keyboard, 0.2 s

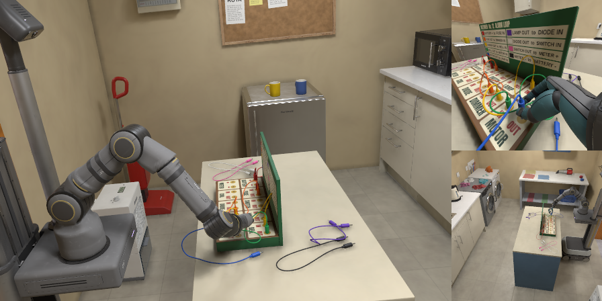R -23 678 1048, -24 70 67, 93 -2 36, 3, tips 12 28 104, 13 49 106, 6 38 54. Base. Camera 756, -3 37 93, 100 9 0

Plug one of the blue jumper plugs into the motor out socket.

> f4 x3
